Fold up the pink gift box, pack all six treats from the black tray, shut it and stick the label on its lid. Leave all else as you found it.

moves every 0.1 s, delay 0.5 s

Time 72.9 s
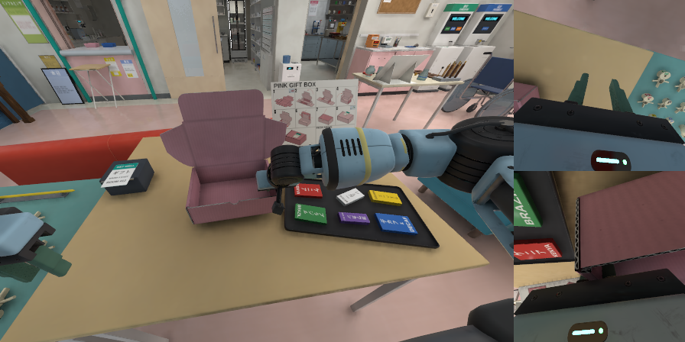C541 R511605347492587549401500483009e589537303 L412578275500600500401500484040e359532218 E491541

hold
hold
hold
R499510501
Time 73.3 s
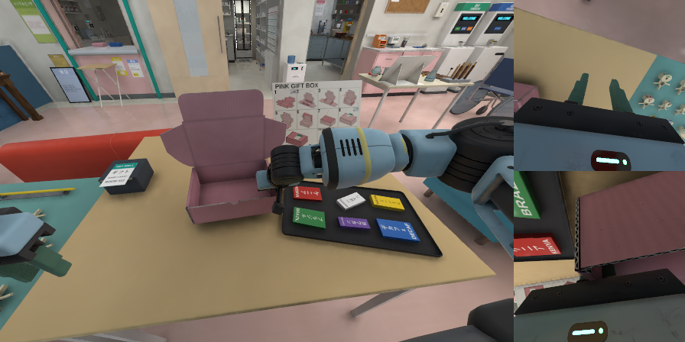C541 R511605347492587549401500483009e589537303 L412578275500600500401500484040e359532218 E491541

R497520501
R497519501
R498511501501500500526
R500505500
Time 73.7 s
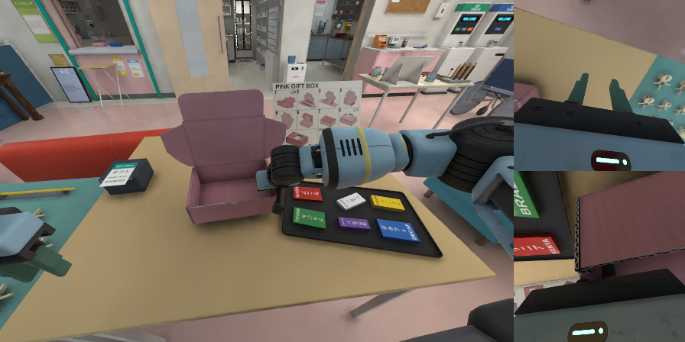C541 R511605347492587549401500483009e589537304 L412578275500600500401500484040e359532218 E491541

hold
hold
R501500499
R501481499e502486499
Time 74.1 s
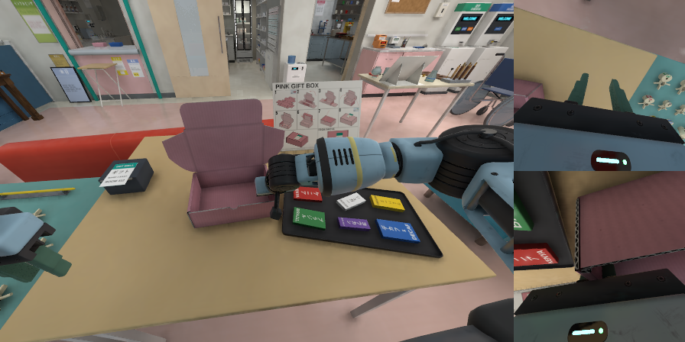C541 R510612348492586550401500483016e587541304 L412578275500600500401500484040e359532218 E491541

R503460498
R511452496500498499500
R520460492498495498540
R528472490497490497540
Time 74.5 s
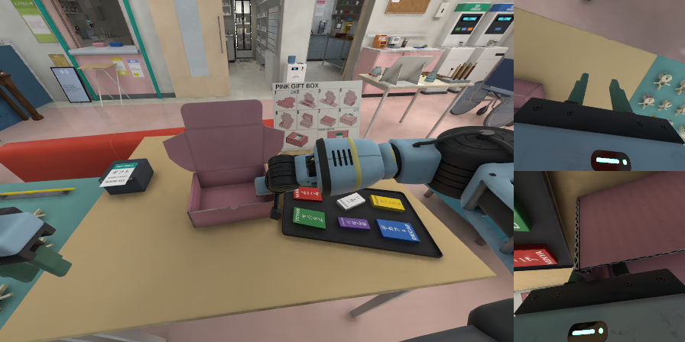C541 R511612348492587549401500483035e587541304 L412578275500600500401500484040e359532218 E491541

R535485488495485495540e536489482
R541494486494483494529e540492478
R544498485494483494500
R546501483494483494500
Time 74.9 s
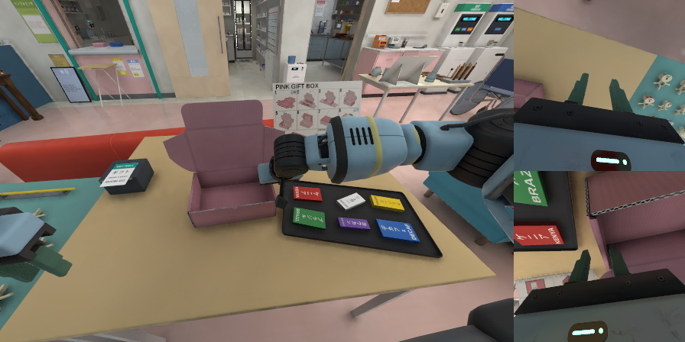C541 R515594346491587548402501480035e594532302 L412578275500600500401500484040e359532218 E491541

R547501483494483494500
R547501484494483494500
R547500484494483494500
R547500483494483494500e528504469
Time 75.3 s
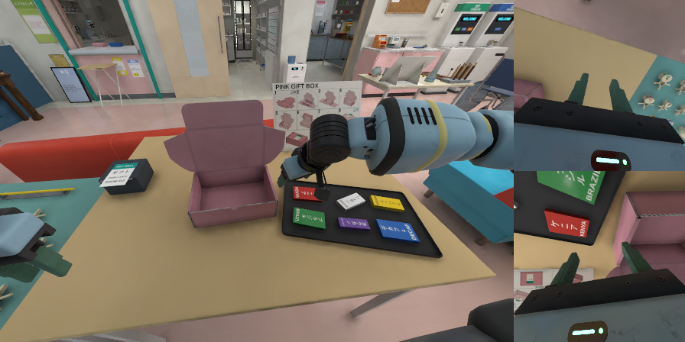C541 R532590340487591539410506457079e611529292 L412578275500600500401500484040e359532218 E491541

R548501483494483494500e525504469
R547501484494483494500e522505470
R547502483494483493500
R547504483494483493500
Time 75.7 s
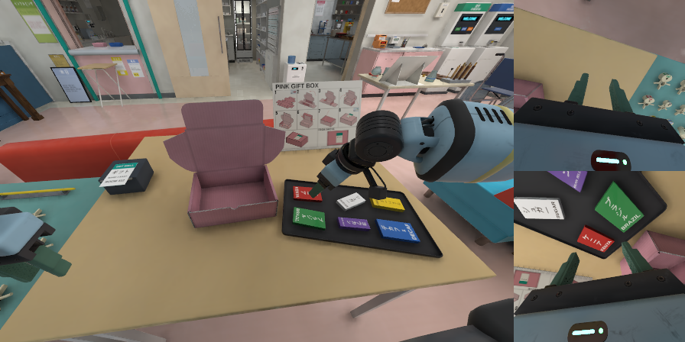C541 R552590333486595527425508435079e626531279 L412578275500600500401500484040e359532218 E491541

R546508484494483494500
R544514484494483494500
R542519484495483494500
R541523484495483493500
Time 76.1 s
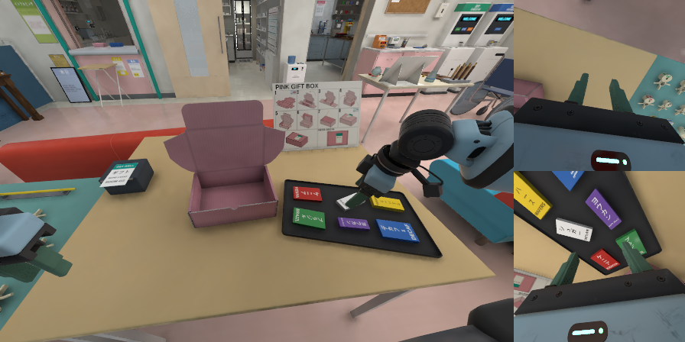C541 R575591325490598514447507415079e637534266 L412579275500600500401500484040e359532218 E491541

R538524486494485494500
R524515491496491496500
R508505497
R500500500500499499500
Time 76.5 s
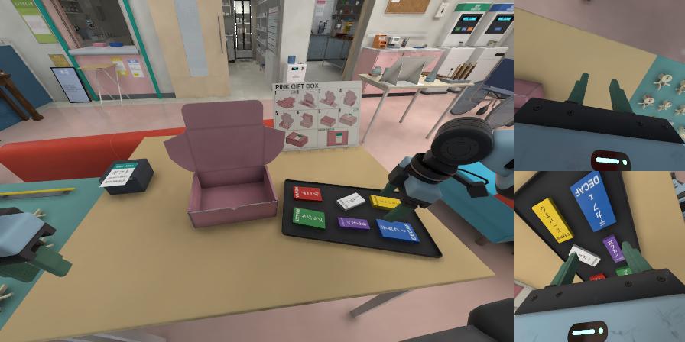C541 R592596319494600506468504405079e643539255 L412578275500600500401500484040e359532218 E491541

hold
R500500500
R500502500
R498512500
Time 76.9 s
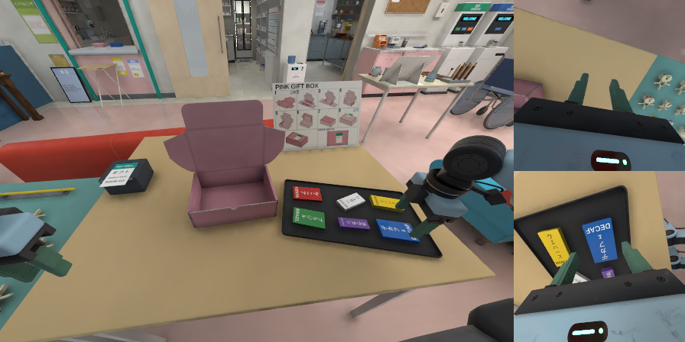C541 R602603315500600500482500402079e644541250 L412578275500600500401500484040e359532218 E491541

R496522500500499500500
R497525501
R499522501
R500516500
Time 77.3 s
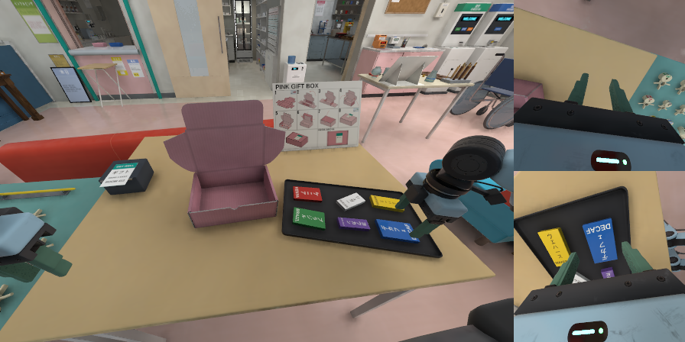C541 R602603315500600500483500402079e644541250 L412578275500600500401500484040e359532218 E491541

R500509500
R500504500
hold
hold
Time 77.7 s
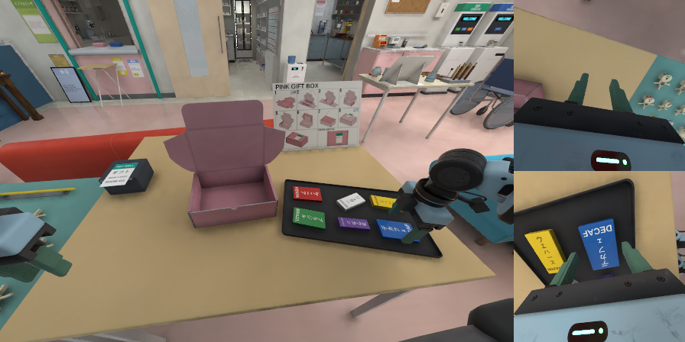C541 R601613315500600500484500401079e644542252 L412578275500600500401500484040e359532218 E491541

R500500500500500500497
hold
R500500500500500500497
hold
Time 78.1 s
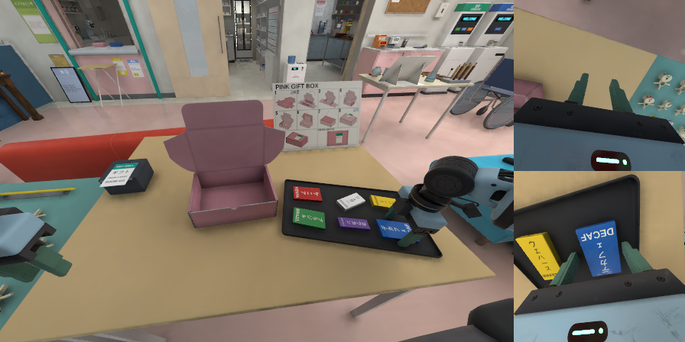C541 R601615315500600500483500401079e643542252 L412578275500600500401500484040e359532218 E491541

R500500500500500500497
hold
R500500500500500500497
hold
R500500500500500500497
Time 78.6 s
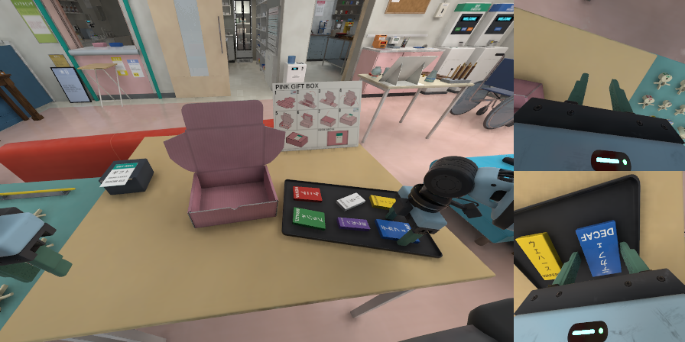C541 R601615315500600500483500401073e643542252 L412578275500600500401500484040e359532218 E491541

hold
R500500500500500500497
hold
R500500500500500500497
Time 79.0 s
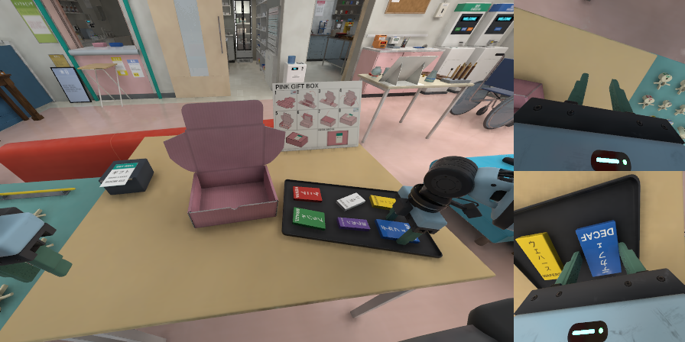C541 R601615315500600500483500401067e643542252 L412578275500600500401500484040e359532218 E491541

hold
R500500500500500500497
hold
R500500500500500500497
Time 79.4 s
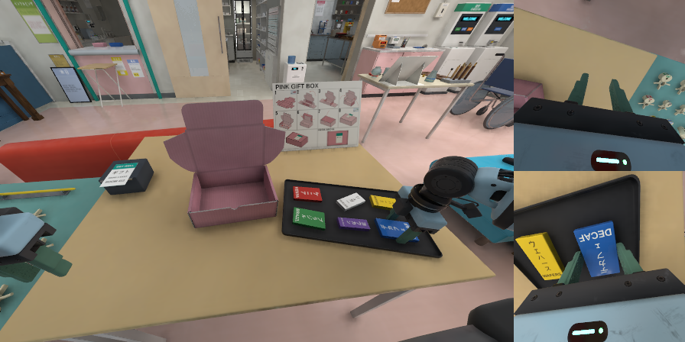C541 R601615315500600500483500401061e643542252 L412578275500600500401500484040e359532218 E491541

R500500500500500500497
R500500500500500500497
R500500500500500500497
R500500500500500500497
R499496500500501500497
R492479501501503501497
R483461502501505501497
R472457505500509500497e494487516 Le501500500
R463463507499512500497e488484527
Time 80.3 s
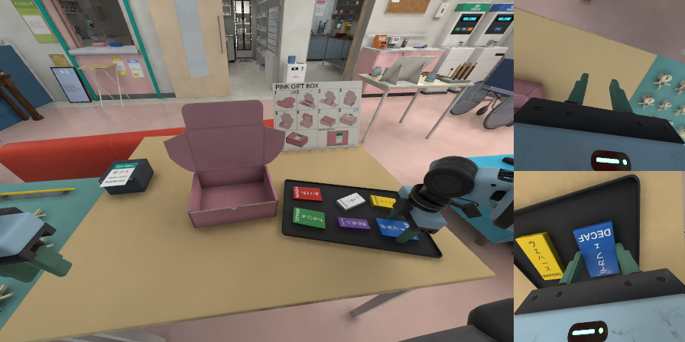C541 R601615315500600500483500401057e643542252 L412578275500600500401500484040e359532218 E491541

R457470509500513500497e484482531
R453476509500514500497
R449483509500514500497
R447491510500514501497
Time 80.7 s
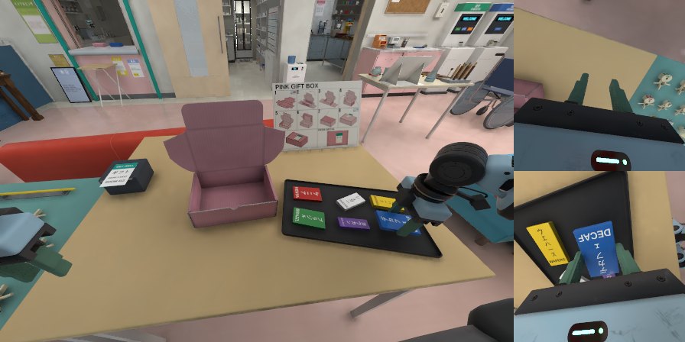C541 R594602316499600501476501403057e642540255 L412578275500600500401500484040e359532218 E491541

R446496510500514501497
R446499510500514501497e464487537
R447500510500513501497
R447499511500513501497
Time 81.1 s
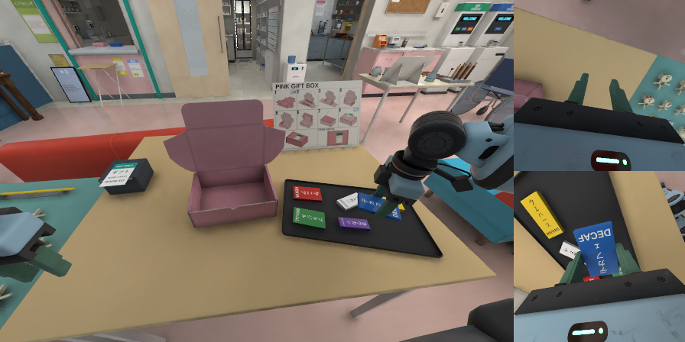C541 R574591320500600501456501410057e634532270 L412578275500600500401500484040e359532218 E491541

R446499510500514501497
R446500510500514501497e454492527
R446500510500513501497
R447499510500513501500
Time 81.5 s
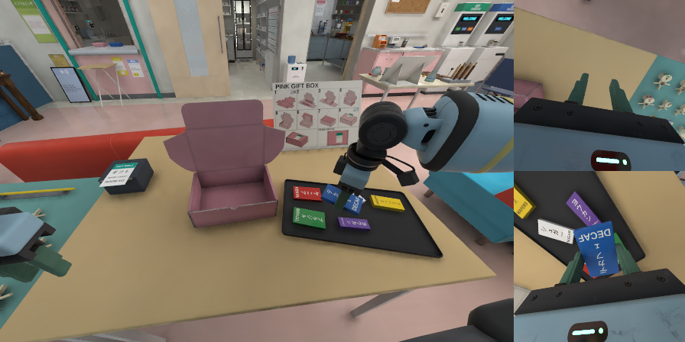C541 R551590324500600501439501421057e619527286 L412578275500600500401500484040e359532218 E491541

R447500510500513501497
R447500510500513500497
R446500510500514500497e446499511
R446499510500514501497e446499507
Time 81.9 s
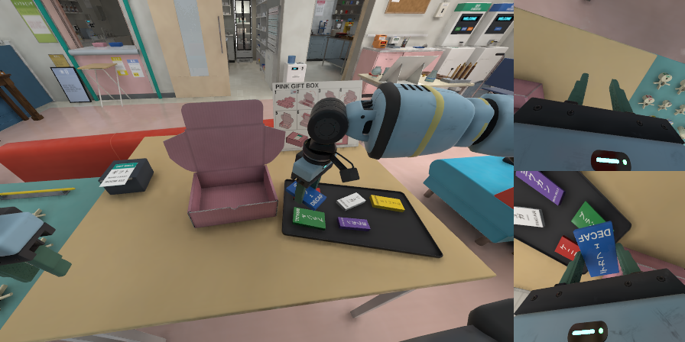C541 R528590328500600500424500435057e599524298 L412578275500600500401500484040e359532218 E491541

R447499510501513501500e446503504
R447500510501513500500e445506500
R447501510500514500497e443506495
R449505510500514501497e443510492
